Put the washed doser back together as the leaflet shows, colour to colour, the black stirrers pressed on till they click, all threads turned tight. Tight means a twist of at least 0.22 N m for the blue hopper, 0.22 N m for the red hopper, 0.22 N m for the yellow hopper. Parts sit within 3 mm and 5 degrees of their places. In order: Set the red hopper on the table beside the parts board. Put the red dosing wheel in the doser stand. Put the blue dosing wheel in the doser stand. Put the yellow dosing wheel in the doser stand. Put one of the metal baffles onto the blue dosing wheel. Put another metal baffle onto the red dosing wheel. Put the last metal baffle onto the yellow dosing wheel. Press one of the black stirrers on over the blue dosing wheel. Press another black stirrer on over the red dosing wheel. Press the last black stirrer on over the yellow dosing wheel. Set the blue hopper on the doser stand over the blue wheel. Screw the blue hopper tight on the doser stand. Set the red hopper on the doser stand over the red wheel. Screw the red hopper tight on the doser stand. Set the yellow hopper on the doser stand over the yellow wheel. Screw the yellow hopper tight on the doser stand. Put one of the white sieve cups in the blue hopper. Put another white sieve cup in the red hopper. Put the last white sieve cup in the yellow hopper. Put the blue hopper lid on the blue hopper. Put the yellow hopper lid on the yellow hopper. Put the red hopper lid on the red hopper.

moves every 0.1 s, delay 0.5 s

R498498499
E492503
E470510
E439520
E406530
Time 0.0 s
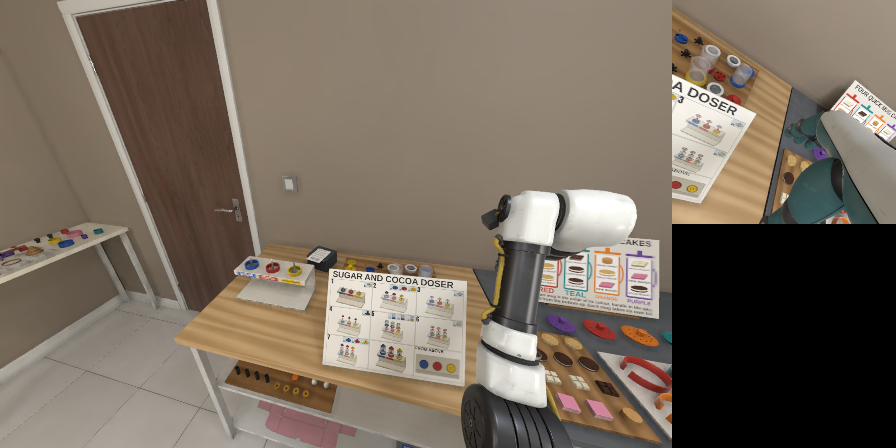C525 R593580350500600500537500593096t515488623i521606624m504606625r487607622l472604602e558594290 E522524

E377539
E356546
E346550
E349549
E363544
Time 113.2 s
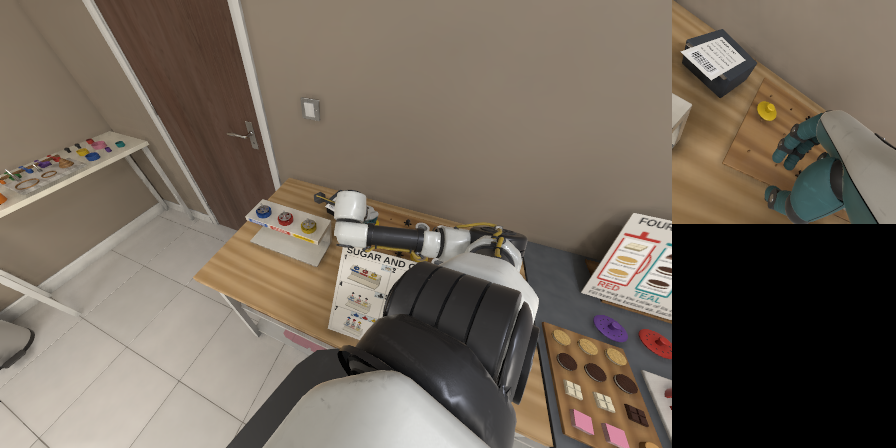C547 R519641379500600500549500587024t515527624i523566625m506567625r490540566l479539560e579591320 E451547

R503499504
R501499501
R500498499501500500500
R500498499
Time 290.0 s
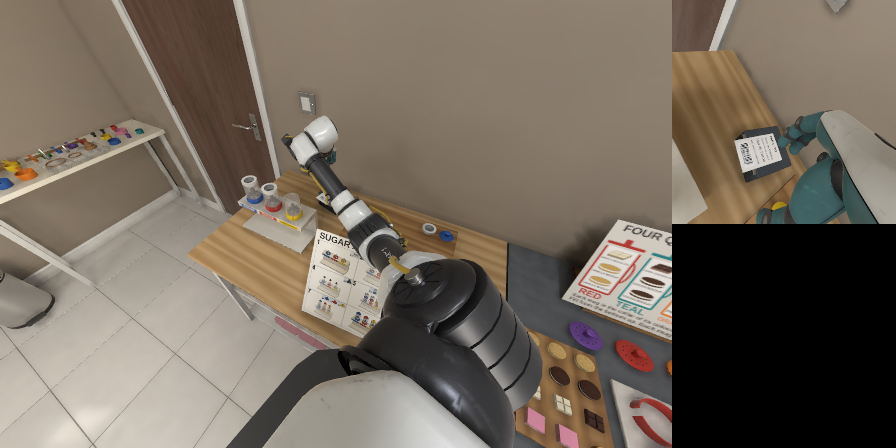C547 R489618425500600500497500600068t515505624i524588625m506589625r490540566l479539559e525602335 E451547

R550532499500511500500
R551533499500511500500
R551532499500510500500
R551530499500510500500
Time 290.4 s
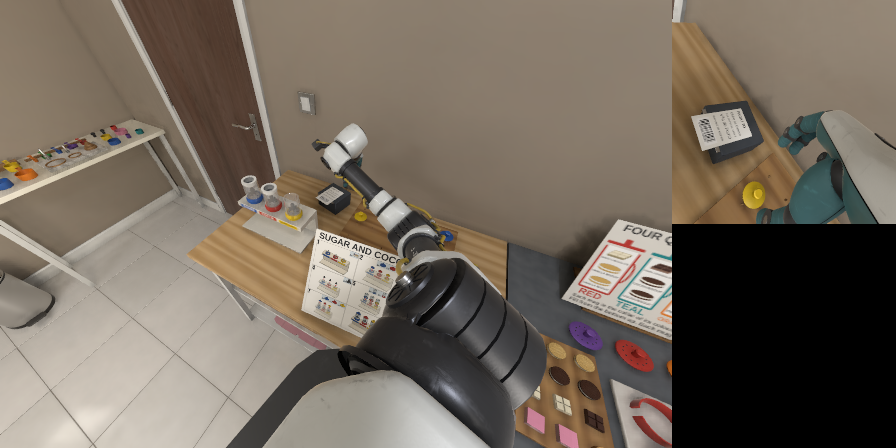C547 R511625427500600500508500600068t515505624i524588625m506589625r490540566l479539559e548599334 E451547

R551528498501510500500
R553526497501509500500
R555525496500509500500
R556522495500508499500
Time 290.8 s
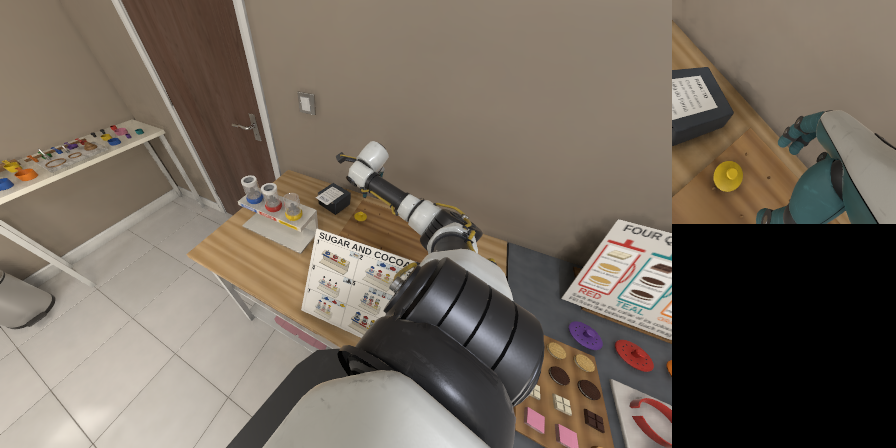C547 R531638427500600500523500597068t515505624i524588625m506589625r490540566l479539559e564594330 E451547

R555520493500508499500
R557517491500507499500
R556516489500507500500
R555515485501506500500
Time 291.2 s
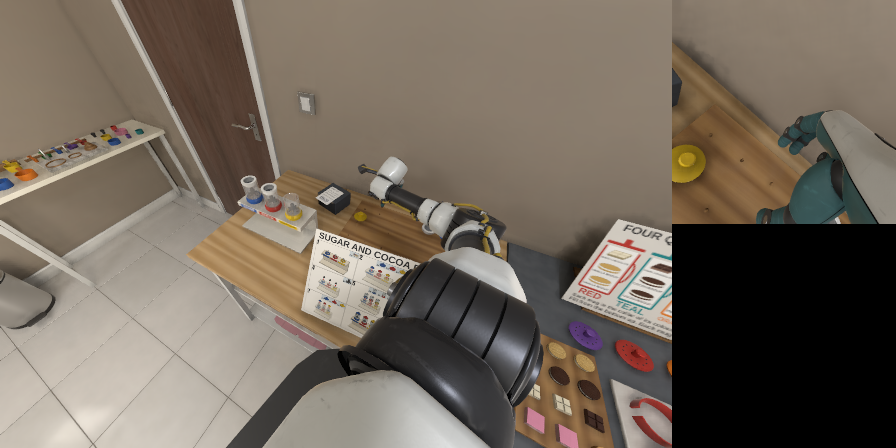C547 R551650427500600500535500594068t515505624i524588625m506589625r490540566l479539559e572589328 E451547

R552516481501505500500
R546517478
R535518478500502499500
R521517482
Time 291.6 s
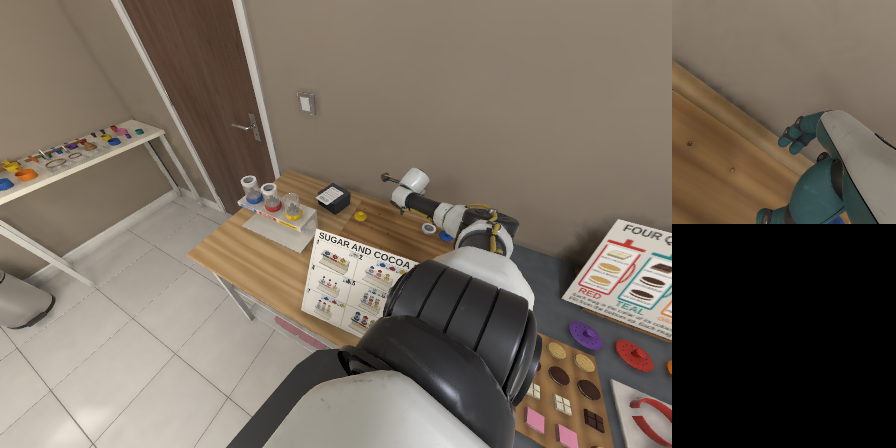C547 R574659426500600500545500589068t515505624i524588625m506589625r490540566l479539559e576587326 E451547

R508513489
R500506495
R498503496500500500500
hold
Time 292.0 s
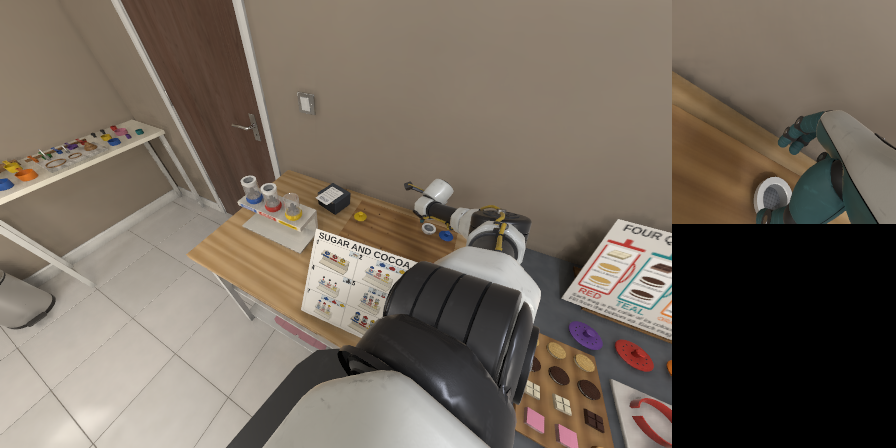C547 R595667421499600500551500586068t515505624i524588625m506589625r490540566l479539559e580585323 E451547

hold
hold
hold
hold
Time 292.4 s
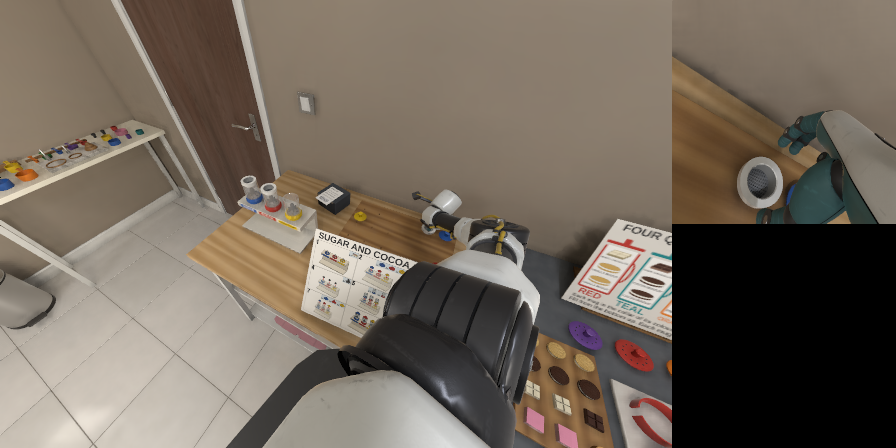C547 R601673416500600500552500586068t515505624i524588625m506589625r490540566l479539559e579590321 E451547

R497497498
R496496497
hold
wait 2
R498500499
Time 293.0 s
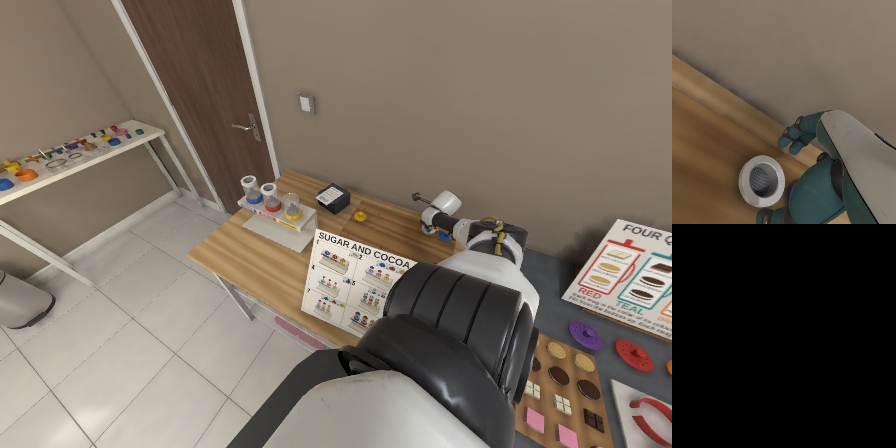C547 R601674416500600500552500586068t515505624i524588625m506589625r490540566l479539559e579590321 E451547

R498504499
R497509499
R498511499
R498512499
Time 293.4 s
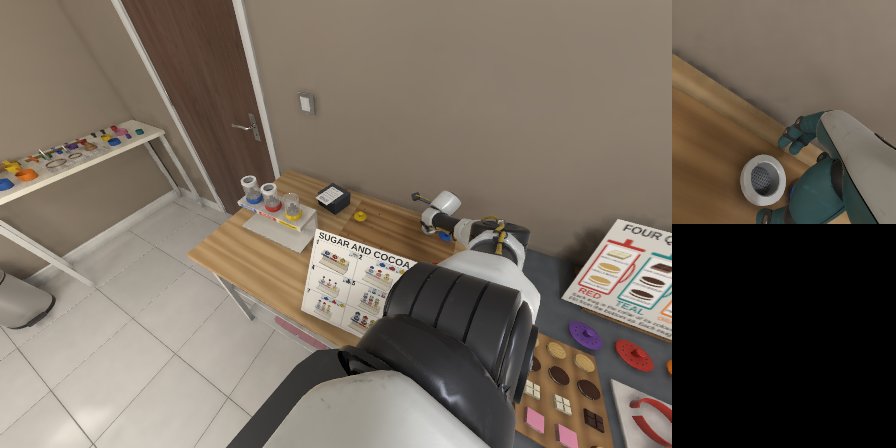C547 R600673416500600500552500586068t515505624i524588625m506589625r490540566l479539559e580590320 E451547

R498510498t500506500i500494500m500494500
R497506497t500505500i500498500m500498500
R497503497t501518499i499492500m500492499r500500498l500500498
R498499497t500505500i500495500m500495500r500500501l500499500
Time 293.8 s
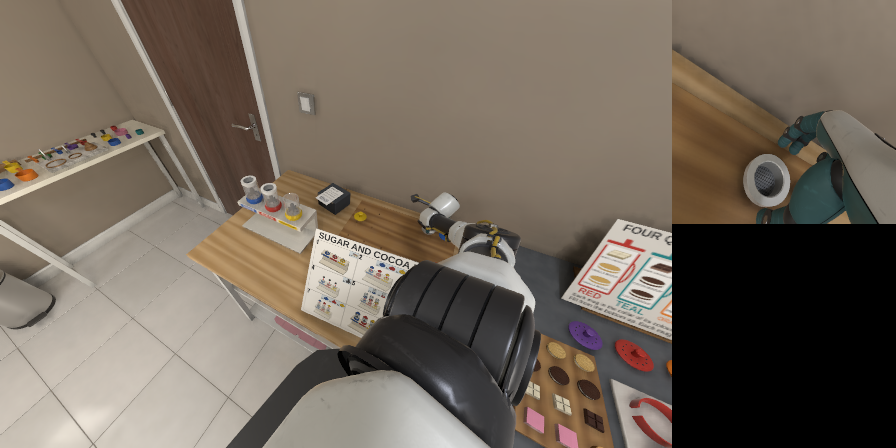C547 R600676416500600500551500586068t515505624i524588625m506589625r490540566l479539559e577593321 E451547

Rt500504500r500500501
Rt500506499r500500501l500500501
Rt501523496i499491499m500492499r500500497l500501498
Rt503535491i498485498m500486497l501500497
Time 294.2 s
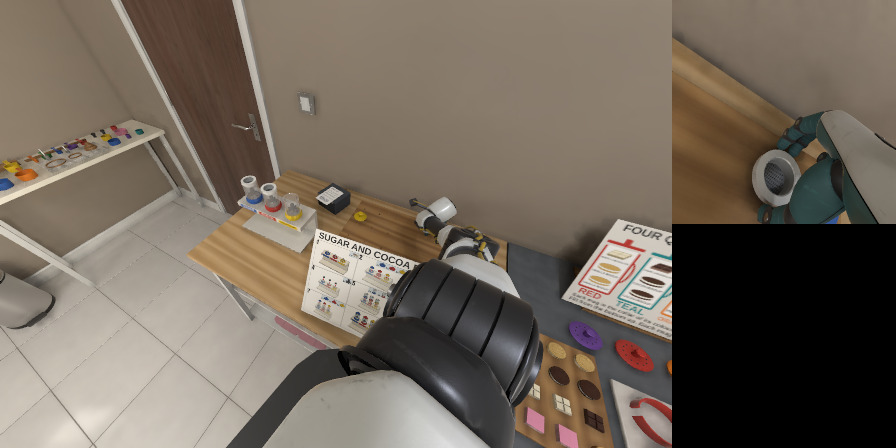C547 R600681416500600500551500586061t515509624i524585625m506585625r490540566l479539559e570599322 E451547

Rt503532492r500500497l501501497
Rt502529493i499484498m500484497r500500497l501501498
R498494498t502523495i499487498m500487497r500500497l501500498
R499490498t501519496i499489499m500489498l500500498
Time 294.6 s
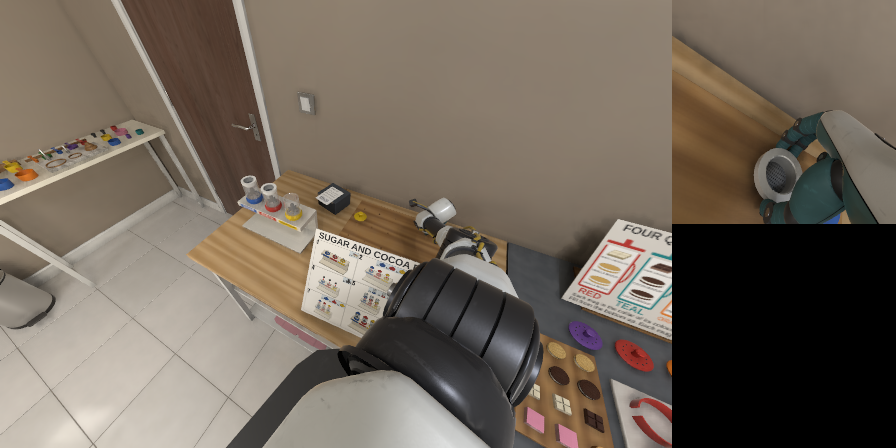C547 R600681416500600500551500586052t515515624i524581626m506582625r490540566l479539559e569599323 E451547

R496483500t501515497i499492499m500491498r500500497l500500498
R490477502t501512498i499494499m500493499l500500498
R477472506500501500500t501510499i499495500m500494499r500501497l500501498
R463468511m500495499l500501498
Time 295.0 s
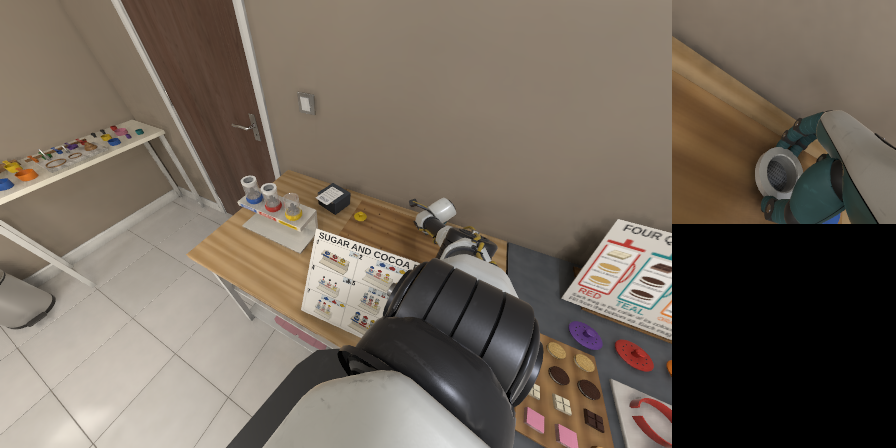C547 R600681416500600500552500586049t515517624i524581626m506582625r490540562l479540556e569599323 E451547

R453467514t501512499i499494500m500494499
R448468514t501515498i499493499m500493499r499501499l500501499
R447469512t501517497i499492499m500492498l500501499
R448469511
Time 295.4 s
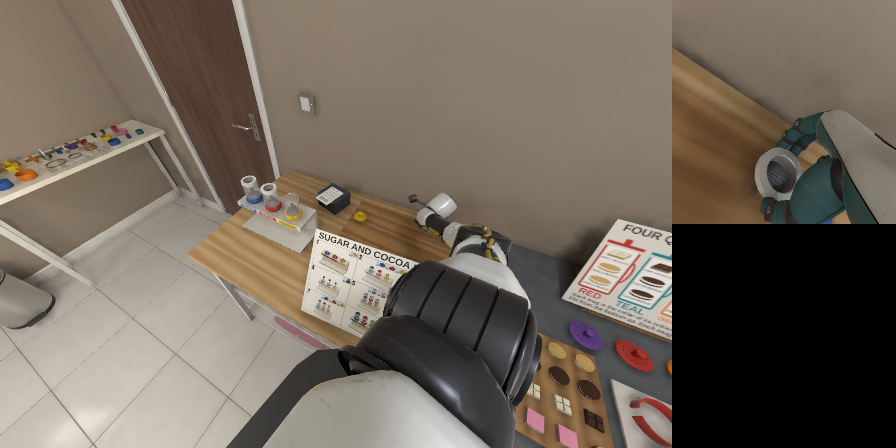C547 R598676418500600500552500586050t515516624i524581625m506582625r490540559l479540553e574595321 E451547

R448468509r500501499
R447467506500499500500t501516498
R449466503r500502499
R449464500500498500500
